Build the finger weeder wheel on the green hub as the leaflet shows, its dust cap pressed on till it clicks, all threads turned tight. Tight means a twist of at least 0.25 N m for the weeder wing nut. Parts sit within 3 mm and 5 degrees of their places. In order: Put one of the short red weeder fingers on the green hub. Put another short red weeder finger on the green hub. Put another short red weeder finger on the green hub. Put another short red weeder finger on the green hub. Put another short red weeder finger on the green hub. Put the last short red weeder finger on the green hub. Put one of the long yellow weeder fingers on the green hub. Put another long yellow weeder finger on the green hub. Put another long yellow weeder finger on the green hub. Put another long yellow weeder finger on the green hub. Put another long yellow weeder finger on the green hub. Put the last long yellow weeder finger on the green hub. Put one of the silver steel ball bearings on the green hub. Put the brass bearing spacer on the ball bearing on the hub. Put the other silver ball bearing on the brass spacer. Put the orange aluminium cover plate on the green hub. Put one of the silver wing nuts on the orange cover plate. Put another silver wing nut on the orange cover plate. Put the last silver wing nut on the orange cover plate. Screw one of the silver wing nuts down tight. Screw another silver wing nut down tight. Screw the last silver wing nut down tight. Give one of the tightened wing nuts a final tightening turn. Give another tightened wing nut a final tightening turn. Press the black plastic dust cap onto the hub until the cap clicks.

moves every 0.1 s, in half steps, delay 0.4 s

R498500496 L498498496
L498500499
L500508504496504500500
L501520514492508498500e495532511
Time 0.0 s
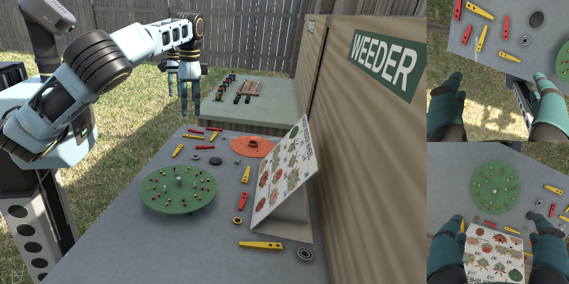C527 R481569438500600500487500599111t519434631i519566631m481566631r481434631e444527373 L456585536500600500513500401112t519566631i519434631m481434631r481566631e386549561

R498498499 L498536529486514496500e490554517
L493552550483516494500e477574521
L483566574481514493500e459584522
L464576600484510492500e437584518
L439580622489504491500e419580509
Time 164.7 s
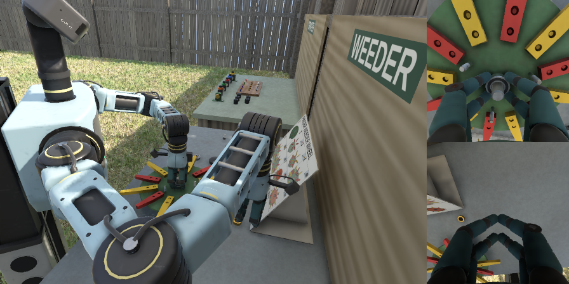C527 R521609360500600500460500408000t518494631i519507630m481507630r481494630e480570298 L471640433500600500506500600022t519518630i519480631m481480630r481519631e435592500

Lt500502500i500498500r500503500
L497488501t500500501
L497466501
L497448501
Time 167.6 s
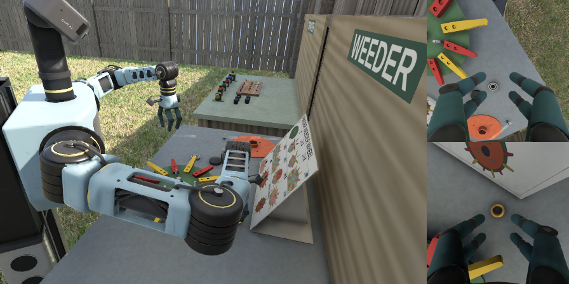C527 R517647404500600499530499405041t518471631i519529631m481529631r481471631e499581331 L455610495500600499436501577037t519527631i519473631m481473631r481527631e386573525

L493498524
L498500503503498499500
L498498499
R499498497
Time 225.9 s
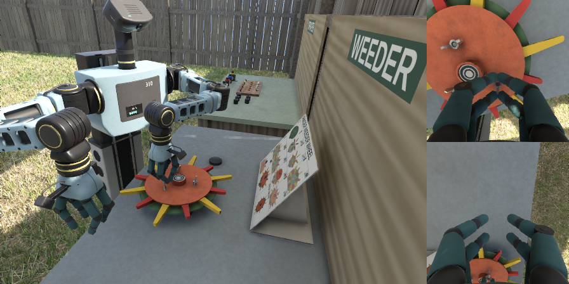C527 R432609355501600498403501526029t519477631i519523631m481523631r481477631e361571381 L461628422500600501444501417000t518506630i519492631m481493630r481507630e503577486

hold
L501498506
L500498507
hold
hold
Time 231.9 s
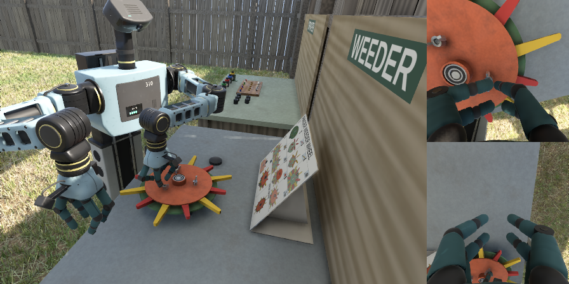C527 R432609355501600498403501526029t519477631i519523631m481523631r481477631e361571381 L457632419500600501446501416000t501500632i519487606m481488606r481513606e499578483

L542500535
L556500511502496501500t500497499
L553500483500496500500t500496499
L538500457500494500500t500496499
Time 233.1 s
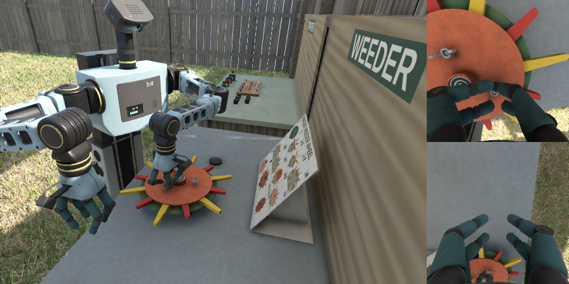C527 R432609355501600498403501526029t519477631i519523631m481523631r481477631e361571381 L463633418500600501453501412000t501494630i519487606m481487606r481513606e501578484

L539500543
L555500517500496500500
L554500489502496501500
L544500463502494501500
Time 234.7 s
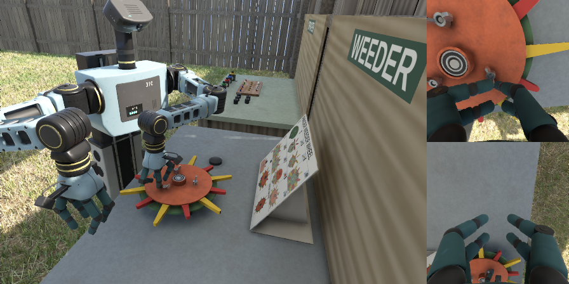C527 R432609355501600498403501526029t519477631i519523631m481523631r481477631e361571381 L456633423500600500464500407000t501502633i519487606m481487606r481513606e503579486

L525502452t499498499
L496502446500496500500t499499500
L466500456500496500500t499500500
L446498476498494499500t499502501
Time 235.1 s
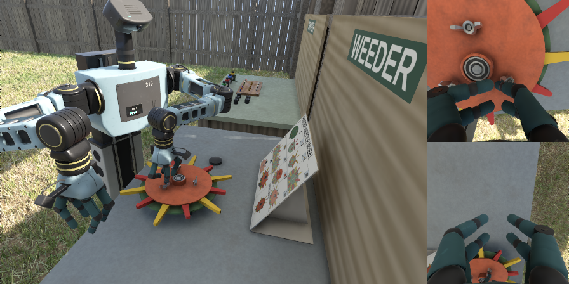C527 R432609355501600498403501526029t519477631i519523631m481523631r481477631e361571381 L464633427500600500466500406000t501500632i519487606m481487606r481513606e507580490

L443498505t499504502
L450498532497496501500t499505502
L471500550499496502500t499504501
L500500561500494500500t499503500
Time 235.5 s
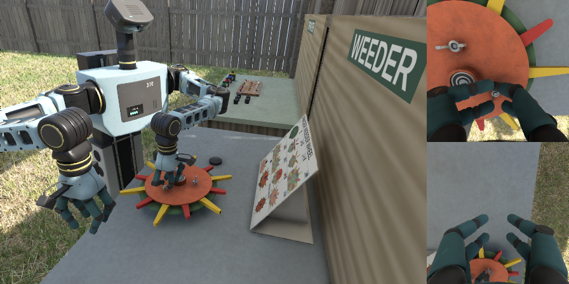C527 R432609355501600498403501526029t519477631i519523631m481523631r481477631e361571381 L463633418500600501469501405000t501495630i519487606m481487606r481513606e500579484

L527500552
L547500534502496501500
L555500506502496501500t499496498
L553500479502494501500
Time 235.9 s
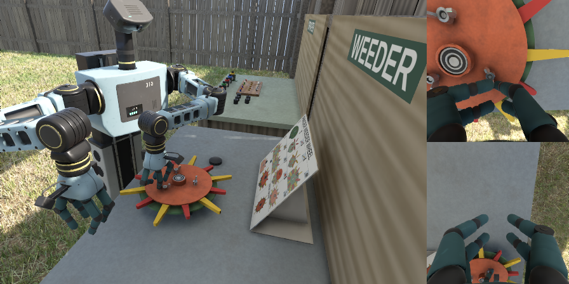C527 R432609355501600498403501526029t519477631i519523631m481523631r481477631e361571381 L456633423500600499472499404000t501502633i519487606m481487606r481513606e502580486

L536502456t500495498
L507502443500494500500t499498499
L475500449
L451498470498496499500
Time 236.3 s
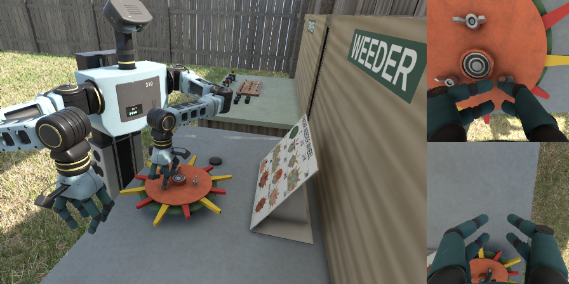C527 R431609355501600498403501526029t519477631i519523631m481523631r481477631e361571381 L463633427500600500474500403000t501503633i519487606m481487606r481513606e507580490

L445498497498496499500
L454498528498494499500t499504501
L470498538
L487500529500494500500t499502500
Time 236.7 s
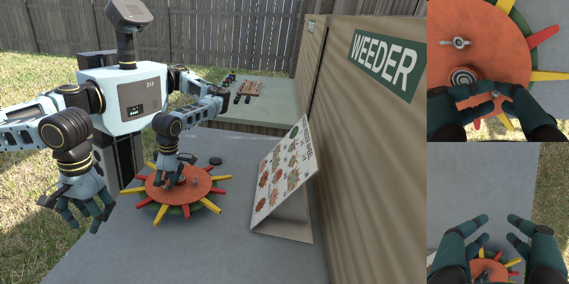C527 R432609355501600498403501526029t519477631i519523631m481523631r481477631e361571381 L464634418499600501478501403000t501496631i519487606m481487606r481513606e500579484

L493494515
L499482506500496500500t499498499
L500470504500496500500
L501462503500494500500t499497499
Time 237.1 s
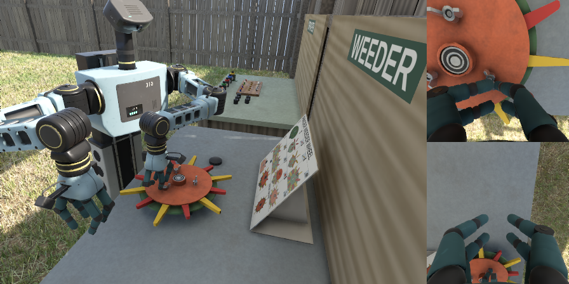C527 R432609355501600498403501526029t519477631i519523631m481523631r481477631e361571381 L457633420500600500480500402000t501501633i519487606m481487606r481513606e500579484

L501468503t499496499
L501480503t500498499
Lt500499500
L499498502
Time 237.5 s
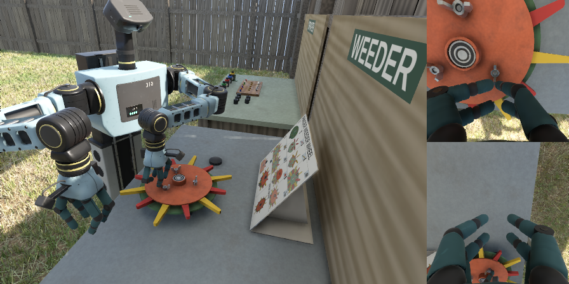C527 R432609355501600498403501526029t519477631i519523631m481523631r481477631e361571381 L456631422500600500483500402000t501502633i519487606m481487606r481513606e501579484

Lt500501500
hold
hold
L509498520
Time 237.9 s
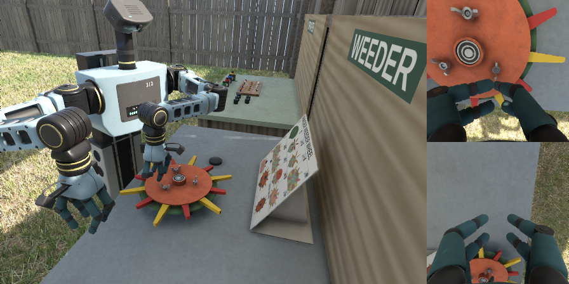C527 R432609355501600498403501526029t519477631i519523631m481523631r481477631e361571381 L456627422500600500485500401000t501499632i519487606m481487606r481513606e501577484

L521498539
L537496565500498500500
L546496585
L552500595500496500500
L550508591502496501500
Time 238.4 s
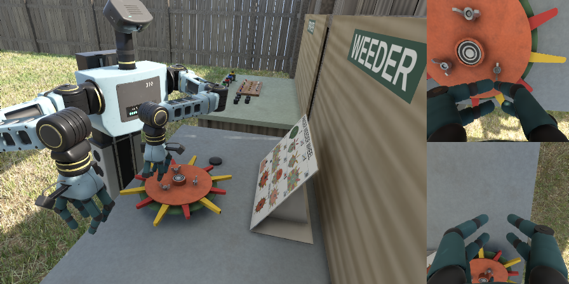C527 R432609355501600498403501526029t519477631i519523631m481523631r481477631e361571381 L458627424500600500485500401000t501500632i519487606m481487606r481513606e503577486

L534524563502496501500
L515536533503496499500
L499530509503496499500
L489516503501494498500e494516494
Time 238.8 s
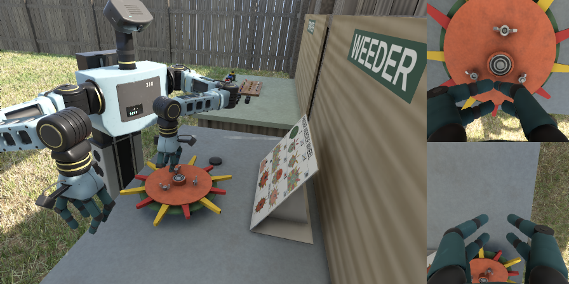C527 R432609355501600498403501526029t519477631i519523631m481523631r481477631e361571381 L466627439500600499487499401000t501500632i519487606m481487606r481513606e515578499

L474504505500494500500
L460500515
L463500534500496500500
L479500550500496500500
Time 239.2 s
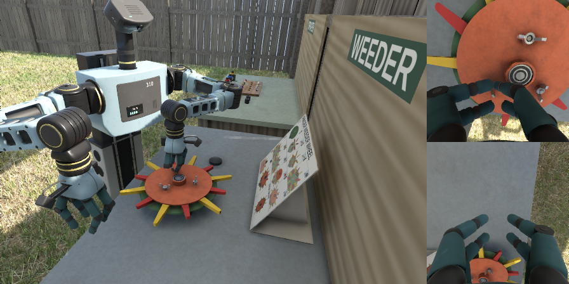C527 R432609355501600498403501526029t519477631i519523631m481523631r481477631e361571381 L468632443500600500489500401000t501500632i519487606m481487606r481513606e516580502

L508500556500496500500
L532500550500496500500t500497499
L551500524502496501500
L557500500502496501500t500495499
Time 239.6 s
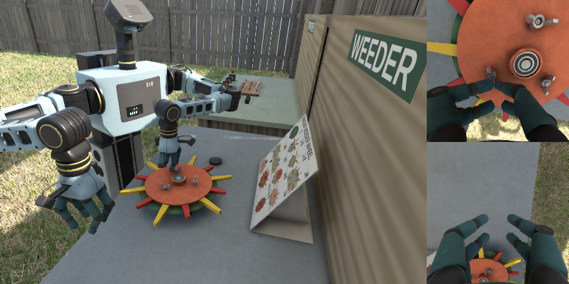C527 R432609355501600498403501526029t519477631i519523631m481523631r481477631e361571381 L462632446500600500492500400000t501502633i519487606m481487606r481513606e515582500

L547500470500494500500t500497499
L528502451t500499500
L496500446500496500500
L468500452500496500500
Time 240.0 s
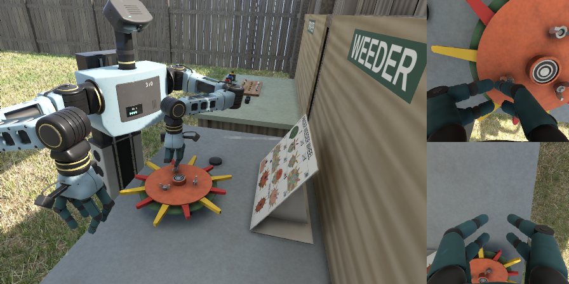C527 R432609355501600498403501526029t519477631i519523631m481523631r481477631e361571381 L469632453500600500495500400000t501498632i519487606m481487606r481513606e520582509

L448498478498496499500
L441500504498496499500
L452500532498496499500t499504501
L470500552499494502500t498504500
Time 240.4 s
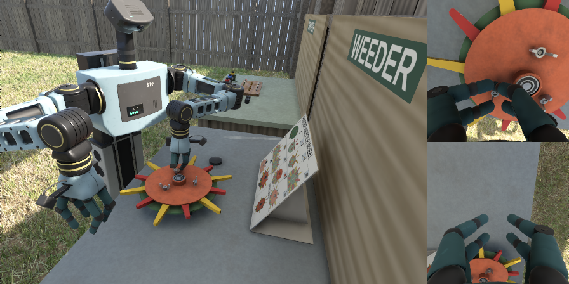C527 R432609355501600498403501526029t519477631i519523631m481523631r481477631e361571381 L471633445500600501497501400000t502495631i519487606m481487606r481513606e519582506

L501500559t498502500
L526500553500496500500
L548500532500496500500
L557500507502496501500
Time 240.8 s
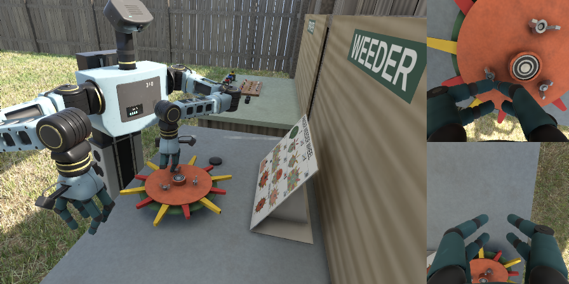C527 R432609355501600498403501526029t519477631i519523631m481523631r481477631e361571381 L462633445501600500500500400000t502500633i519487606m481487606r481513606e515582500

L551500478502494501500
L536502456t500498499
L505502447501494498500t500499499
L475500449
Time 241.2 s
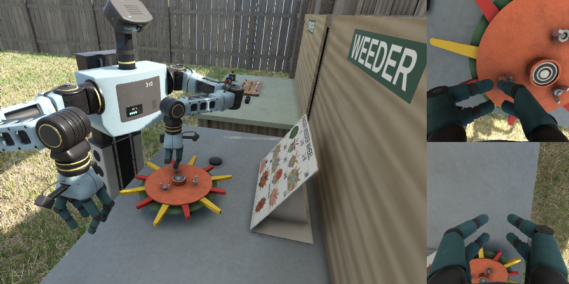C527 R431609355501600498403501526029t519477631i519523631m481523631r481477631e361571381 L468633453500600500503500400000t501501633i519487606m481487606r481513606e520582509

L452498471498496499500
L442498495498496499500t499504501
L449498525497496501500t499504501
L464500548497496501500t499503501
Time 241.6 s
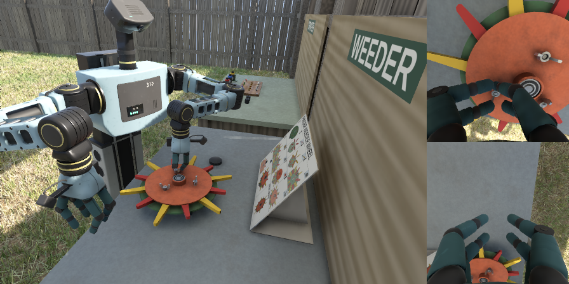C527 R432609355501600498403501526029t519477631i519523631m481523631r481477631e361571381 L472633446500600501506501400000t501496631i519487606m481487606r481513606e519582507

L492500559500496500500
L519500556500494500500
L544500536t499497499
L557500514502496501500t499495498
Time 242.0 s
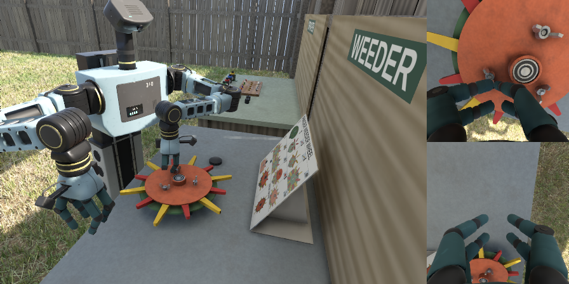C527 R432609355501600498403501526029t519477631i519523631m481523631r481477631e361571381 L462633446500600500508500400000t501502633i519487606m481487606r481513606e515582501

L553500486502496501500t500494498
L542502462500494500500t500497498
L512502446
L484500446501496498500t499503500
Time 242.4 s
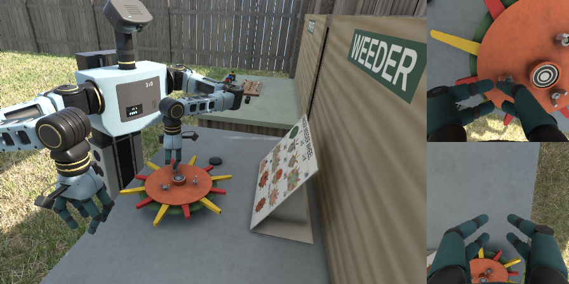C527 R431609355501600498403501526029t519477631i519523631m481523631r481477631e361571381 L466633452500600500511500401000t501503633i519487606m481487606r481513606e519583507

L456498464501496498500t499504501
L445498487498494499500
L446500519t499504501
L459500543497496501500t499502501
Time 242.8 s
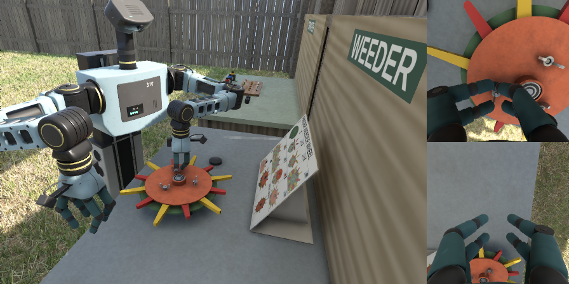C527 R432609355501600498403501526029t519477631i519523631m481523631r481477631e361571381 L471633445500600501514501401000t502494630i519487606m481487606r481513606e518582505

L486500557499496502500t499501500
L511500558500496500500t499500500
L537500544500496500500t499499500
L552500522502496501500t499499500
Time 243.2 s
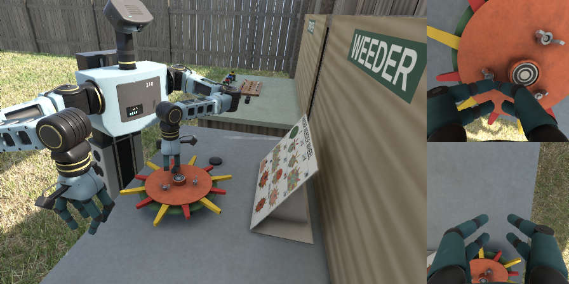C527 R432609355501600498403501526029t519477631i519523631m481523631r481477631e361571381 L463633444500600500516500401000t502500632i519487606m481487606r481513606e515582500

L555500494502494501500t499497499
L548502468t499496499
L522502448501494498500t499498499
L492500444
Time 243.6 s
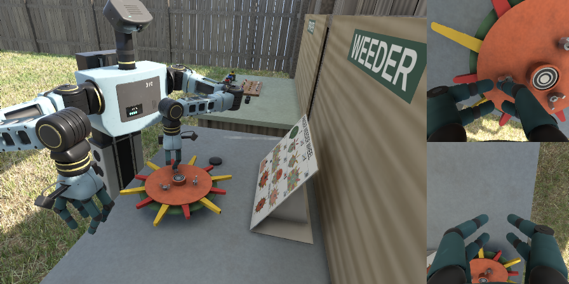C527 R431609355501600498403501526029t519477631i519523631m481523631r481477631e361571381 L466633453500600500519500402000t501503634i519487606m481487606r481513606e519583508

L465498462498496499500t499501500
L453498485498496499500t500501500
L461500502497496501500
L478498505497496501500t499502500
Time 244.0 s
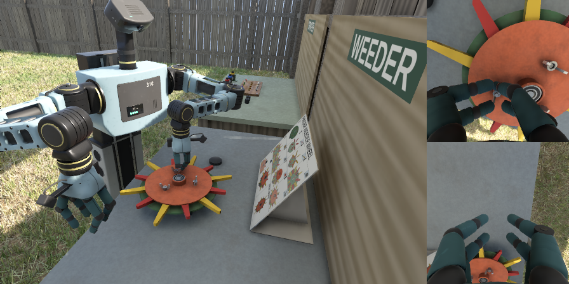C527 R432609355501600498403501526029t519477631i519523631m481523631r481477631e361571381 L472634445500600501522501402000t501496631i519487606m481487606r481513606e518582505

L492488505499496502500t499502500
L498476503500494500500t499502500
L500466504
L500464504500496500500
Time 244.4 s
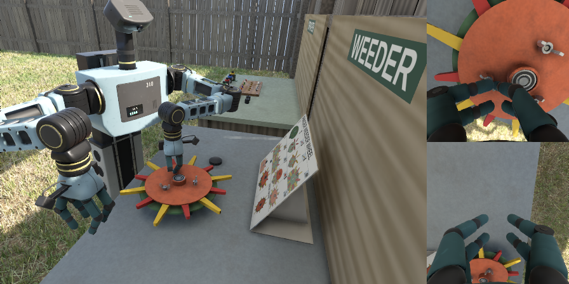C527 R432609355501600498403501526029t519477631i519523631m481523631r481477631e361571381 L466634443500600500524500403000t501498632i519487606m481487606r481513606e515582501

L501474503t500499500
hold
hold
hold
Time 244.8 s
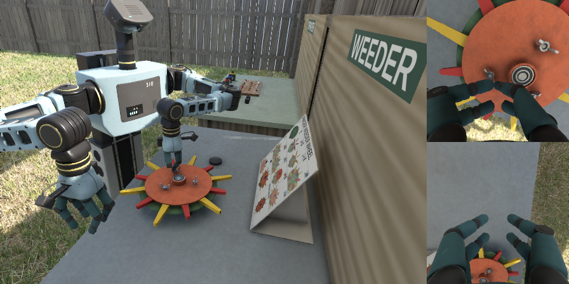C527 R432609355501600498403501526029t519477631i519523631m481523631r481477631e361571381 L465629443500600500527500404000t501501633i519487606m481487606r481513606e515581501

L519498488
L544496471
L574496449500498500500
L588498441500496500500
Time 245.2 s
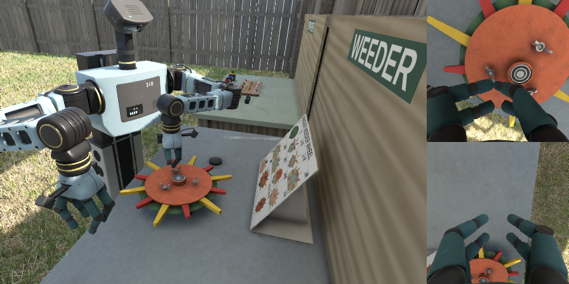C527 R432609355501600498403501526029t519477631i519523631m481523631r481477631e361571381 L465627443500600500528500404000t501500633i519487606m481487606r481513606e515580500

L570520454498496499500
L542538474498496499500
L518536494498496499500
L512520507498494499500
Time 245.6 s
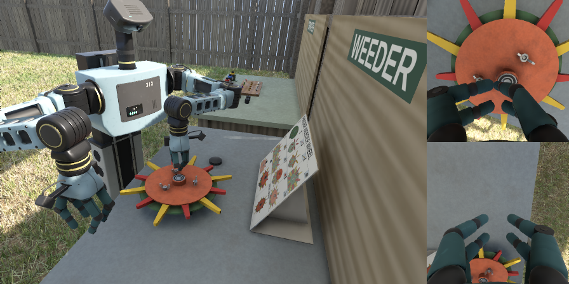C527 R432609355501600498403501526029t519477631i519523631m481523631r481477631e361571381 L474627437499600501528501404000t501500633i519487606m481487606r481513606e516579501

L521504520
L535500526498496499500
L547500512500496500500
L551500489500494500500
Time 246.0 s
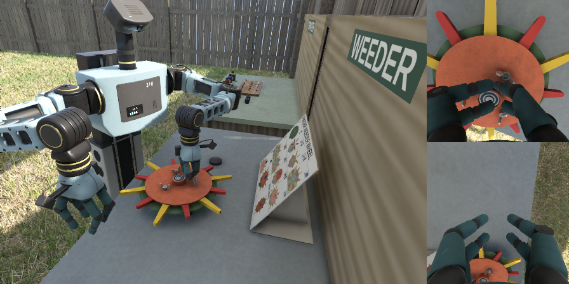C527 R432609355501600498403501526029t519477631i519523631m481523631r481477631e361571381 L481632432499600501531501405000t501500633i519487606m481487606r481513606e515581500

L537502462500494500500
L512500446
L480500448499496497500
L457498462499496497500t500504501
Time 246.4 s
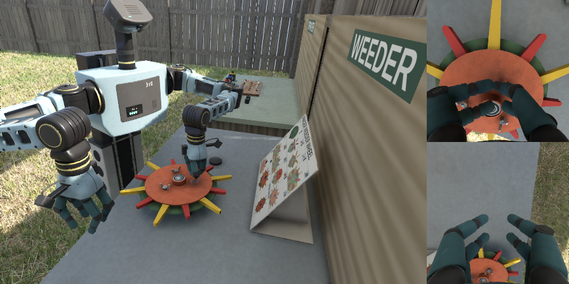C527 R431609355501600498403501526029t519477631i519523631m481523631r481477631e361571381 L488632434500600500533500406000t501498632i519487606m481487606r481513606e518581505

L445498490498494499500
L445498518t499504500
L459500543499496502500t499502500
L482500557500496500500
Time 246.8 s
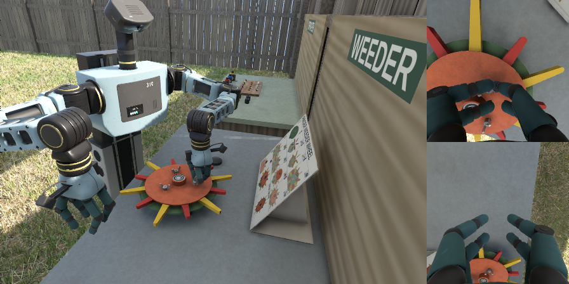C527 R432609355501600498403501526029t519477631i519523631m481523631r481477631e361571381 L489633426500600501536501407000t502497632i519487606m481487606r481513606e514580499

L512500557500494500500t499500500
L537500546
L555500522502496501500t500497499
L559502496502496501500t500496498
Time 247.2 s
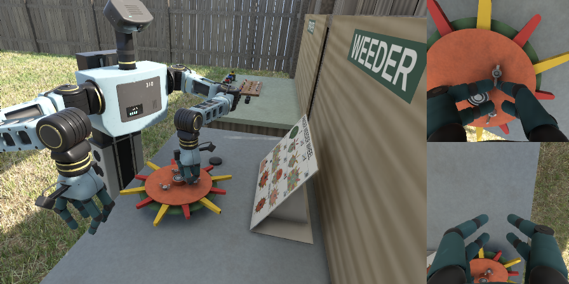C527 R432609355501600498403501526029t519477631i519523631m481523631r481477631e361571381 L481633428500600500539500408001t501504633i519487606m481487606r481513606e513581497

L548502468500494500500t500495498
L522502448500494500500
L489500446t499498499
L463498456498496499500
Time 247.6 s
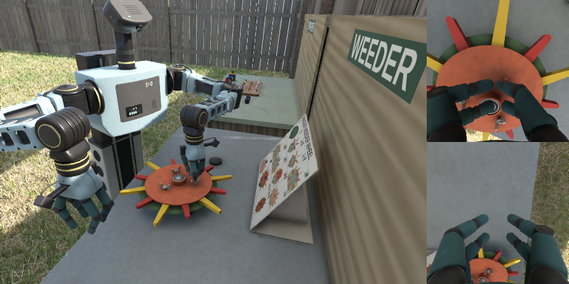C527 R431609355501600498403501526029t519477631i519523631m481523631r481477631e361571381 L486632435500600500541500409000t501502633i519487606m481487606r481513606e518581504

L448498482498496499500
L443498509498494499500t499502501
L455498538t499502501
L475500555500496500500t499501500
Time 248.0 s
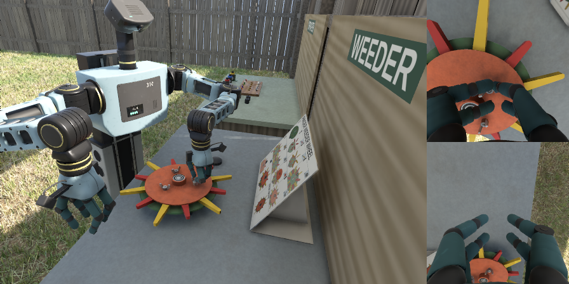C527 R432609355501600498403501526029t519477631i519523631m481523631r481477631e361571381 L489633425500600501544501410000t502496630i519487606m481487606r481513606e513580498

L507500558500496500500
L531500549500494500500
L550500529
L559502503502494501500t499498499
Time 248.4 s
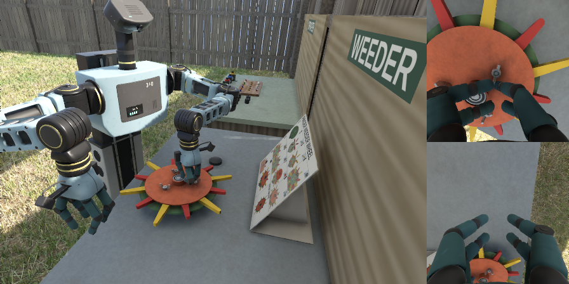C527 R432609355501600498403501526029t519477631i519523631m481523631r481477631e361571381 L481633428500600500546500411000t501501633i519487606m481487606r481513606e513581497

L549502474
L529500452500496500500
L497498444500496500500t499503501
L471498452498494499500t499504502
